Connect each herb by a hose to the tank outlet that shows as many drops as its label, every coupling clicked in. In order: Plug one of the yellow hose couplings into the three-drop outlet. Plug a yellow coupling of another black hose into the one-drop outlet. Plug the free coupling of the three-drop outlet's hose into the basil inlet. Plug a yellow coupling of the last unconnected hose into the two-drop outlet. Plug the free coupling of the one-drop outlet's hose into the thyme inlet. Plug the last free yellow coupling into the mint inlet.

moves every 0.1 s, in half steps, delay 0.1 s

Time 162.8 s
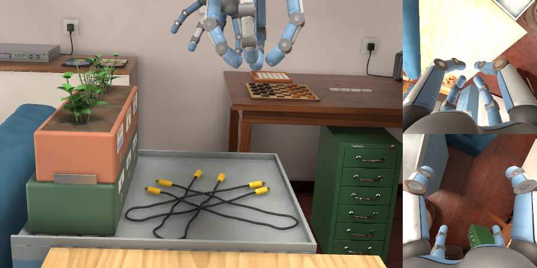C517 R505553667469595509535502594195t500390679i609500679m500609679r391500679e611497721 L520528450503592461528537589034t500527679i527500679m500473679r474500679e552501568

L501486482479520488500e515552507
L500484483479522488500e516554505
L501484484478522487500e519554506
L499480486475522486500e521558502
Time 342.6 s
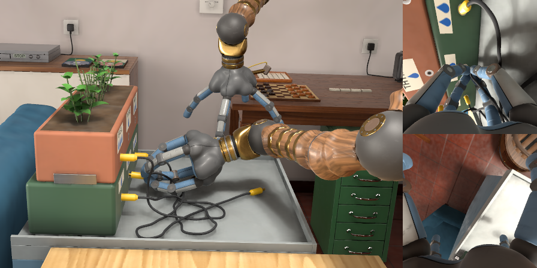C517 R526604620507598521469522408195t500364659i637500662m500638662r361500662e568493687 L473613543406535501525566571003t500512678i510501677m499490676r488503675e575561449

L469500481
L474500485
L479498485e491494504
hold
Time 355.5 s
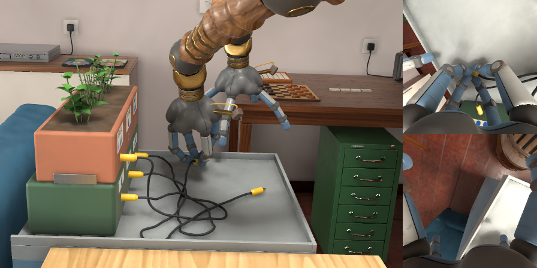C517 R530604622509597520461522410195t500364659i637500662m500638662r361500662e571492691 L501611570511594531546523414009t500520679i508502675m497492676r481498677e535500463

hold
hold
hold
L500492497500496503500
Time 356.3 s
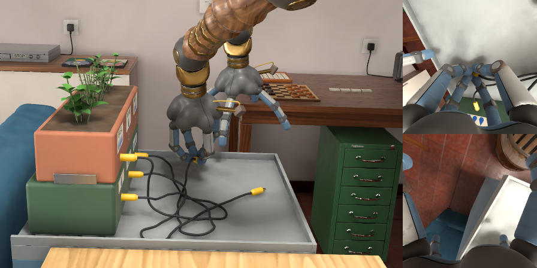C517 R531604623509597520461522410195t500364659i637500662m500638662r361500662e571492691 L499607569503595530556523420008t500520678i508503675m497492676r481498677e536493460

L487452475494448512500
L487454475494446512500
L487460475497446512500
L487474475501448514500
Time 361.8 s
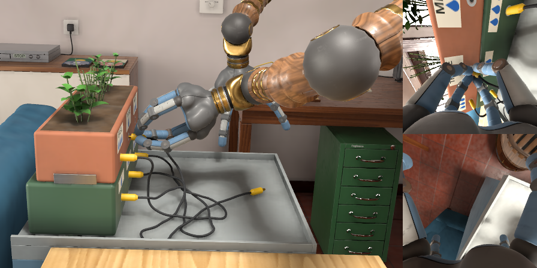C517 R531604623509597520461522410195t500364659i637500662m500638662r361500662e571492691 L468587543408539499527565571011t500522677i509505673m494492673r477498678e552529445

L519506499499500513500r499501500
L532512499501500524500t500501502i508495506m506491506r500502501e531560502
L539518499500500530500t500499502r502501501e550586503
L538520497500500530500t500498502e554586505
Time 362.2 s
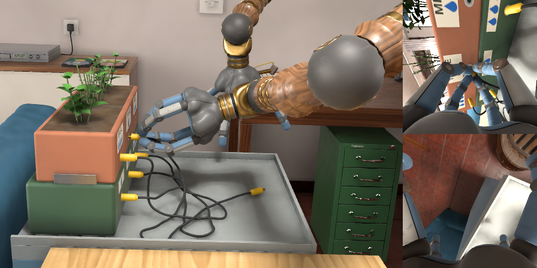C517 R531604623509597520461522410195t500364659i637500662m500638662r361500662e571492691 L472588542404528499519568571016t500523678i513502676m497488676r476500678e559539445

L526512501501500519500t500496500r504500500e535554507
L511504502500500507500t500495500m500499500r505500500
Li501500500
Lt500497498i494500497m500506497r505500497
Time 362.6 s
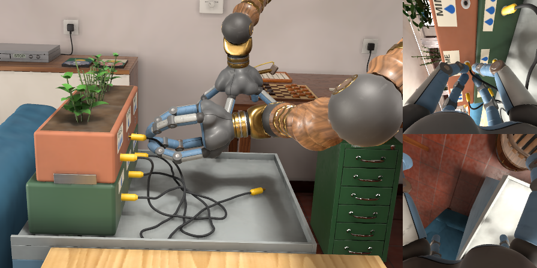C517 R531604623509597520461522411195t500364659i637500662m500638662r361500662e571492691 L476590542401517499512570571016t500519679i516500679m500483679r480500679e563546446

Lt500488493i480500489m500520489r517500490
Lt500496501i496500501m500504501r504500501
Lt500500502m500500503r499500503
Lt500500503i502499503r493500503
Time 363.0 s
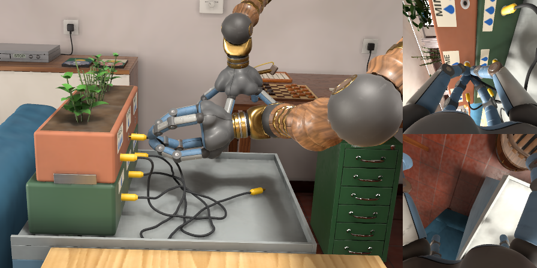C517 R531604622509597520461522410195t500364659i637500662m500638662r361500662e571492691 L476590542401517499512570571005t500513678i511501678m499489677r486500677e563546446

Lt500492496i487500493m500513493r512500494
Lt500481488i472500481m500528481r527500482
Lt500499500i501500500m501499500r500500501
Lt500496498i494500497m501506497r504500498
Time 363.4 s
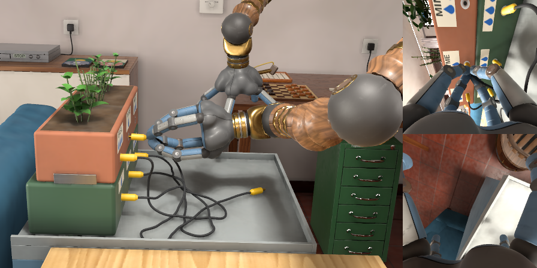C517 R531604623509597520461522410195t500364659i637500662m500638662r361500662e571492691 L476590542401517499512570571002t500511678i509500678m499490678r488500677e563546446

Lt500488493i482500489m501518489r515500491
Lt500481487i472499480m501528480r525500483
L500498500t500480487i471499479m501529479r526500482
L494496499t500474481i463499470m501537469r534500473e504508502
L487494499t500473480i462499468m501538468r535500472e510516503
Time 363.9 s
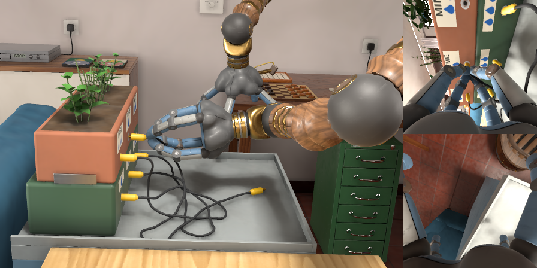C517 R531604623509597520461522410195t500364659i637500662m500638662r361500662e571492691 L476590542401517499512570571001t500511678i509500678m499490678r488500677e564547446

L484494499m501539468e512518503
L484496495e512516503
L480496493
L477496492
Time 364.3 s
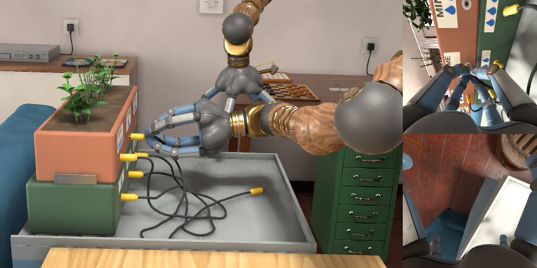C517 R531604623509597520461522410195t500364659i637500662m500638662r361500662e571492691 L474590543402518499512570571001t500511678i509501677m499491678r489500676e566550445

L477496492
L475498493t500477484i467500474m501533474r530499478
L475498493t500480487i472500479m501528479r525499482
L484498495t500482488i473500481m501527481r523499484
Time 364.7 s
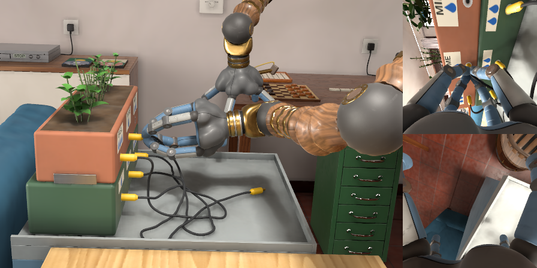C517 R531604623509597520461522410195t500364659i637500662m500638662r361500662e571492691 L472589542402518500512570571000t500511678i509500677m499491677r489501676e566549445

Lt500485491i478500486m501522486r518499489
Lt500499499i498500499m501502499r499499501
Lt500497499i495499498m501504498r502498500
L485498493t500501499i500499498m501499499r498498500
L490498493t500509500i510500500m501490500r490498503
L495498494t500514501i516500501m501483501r484499504
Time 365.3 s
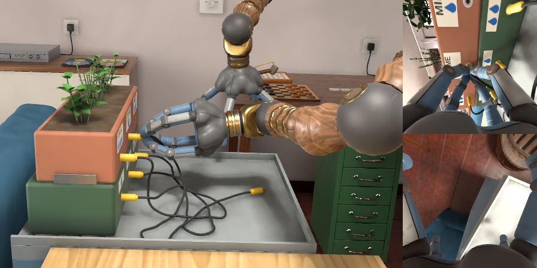C517 R531604623509597520461522410195t500364659i637500662m500638662r361500662e571492691 L472589542402518500512570571004t500513678i511500678m499490677r489501674e566549445

L506498498t500514501i515500501r485499504
L521496502i511500502r491500502
L526494501t500503500i505500501e503502500
L526494498r499500500e502500499
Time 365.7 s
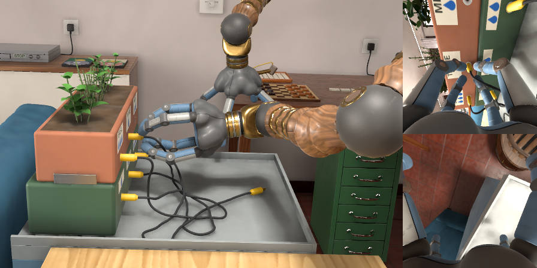C517 R530604623509597520461522410195t500364659i637500662m500638662r361500662e571492691 L474589542402517499512570571034t500528679i526500679m500474678r473500679e567550444

L526492498e502502499
L530482500e502500496
L536472501496500498500e501494492
L543470501490504493500e496482488
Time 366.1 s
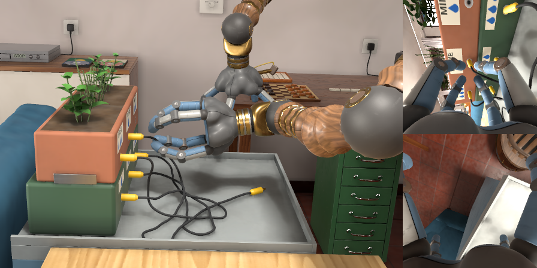C517 R531604623509597520461522410195t500364659i637500662m500638662r361500662e571492691 L480586541402517499512570570035t500528679i527500679m500473678r473500679e568549442

L546474501481508487500e487468485
L543486501469512478500e474452485
L540502500459516471500e465440489
L537510500455520466500e458430494
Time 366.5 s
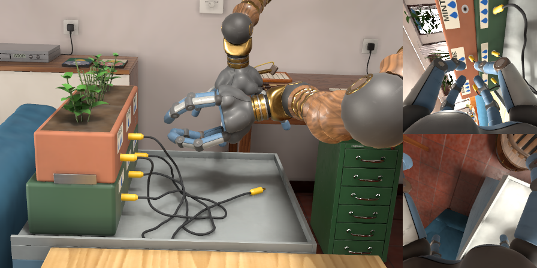C517 R531604622509597520461522410195t500364659i637500662m500638662r361500662e571492691 L489583542405530502526579555035t500528679i527500679m500473678r473500679e564539439

L536514501454524464500e455422496
L536516501454528464500e454416499
L536516501457532465500e456410500
L537516503460536465500e460406502
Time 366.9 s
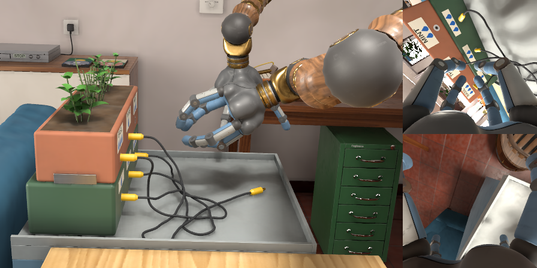C517 R531604622509597520461522410195t500364659i637500662m500638662r361500662e571492691 L497588542416554505554582519035t500528679i527500679m500473678r473500679e554522438

R504498499500502500500 L536516501462540466500e465402503
R513498491500504500500 L536516501465542466500e468398506
R527500480500506500500 L536516501465544466500e468396514
R542500466501508502500 L536516501468546466500e472396516
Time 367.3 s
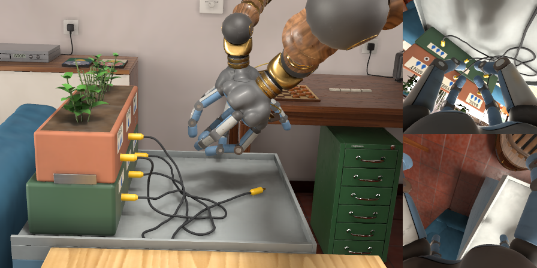C517 R532604621510597520460522411195t500364659i637500662m500638662r361500662e571492691 L506593542434575510572566478035t500528679i527500679m500473678r473500679e548501439

R554500458501512502500 L536518501472548466500e477402522
R558500455500512500500e492510493 L536518501478552467500e482404523
R560502453499512498500e489520485 L534516502482554469500e482408530
R559502452499512498500e489524481 L534518502484554467500
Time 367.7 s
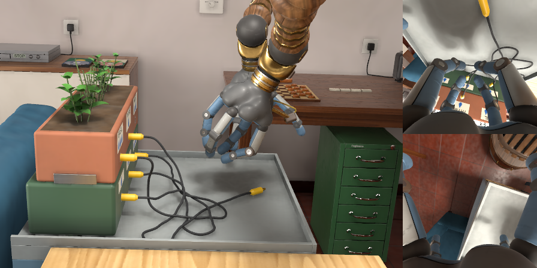C517 R544604612511597520452522415195t500364659i637500662m500638662r361500662e569495688 L514598543458590513569541440035t500528679i527500679m500473678r473500679e544481443

R557500453500512500500e487522479 L534518502486556468500
R557502456500512500500e489522481 L532518504490556470500
R555502457499512498500e487522479 L531516502494554472500e483440555
R550500461499512498500 L528514501499550476500e487456547
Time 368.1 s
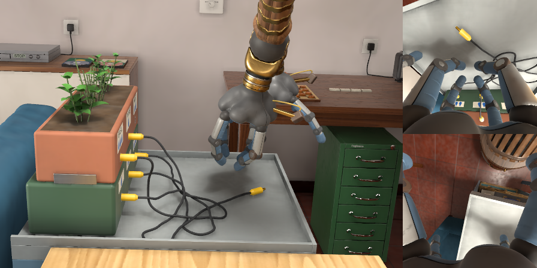C517 R556605602512597519444522420195t500364659i637500662m500638662r361500662e566499684 L523602543485598516545521413035t500528679i527500679m500473679r473500679e540465453

R547500466500510500500 L525512504503546478500e492488523
R541502465500508500500 L522514503505544479500e497538490
R536504464499508498500 L527518503506544478500e508590450
R527506463499508498500 L528520501509544478500e515618439
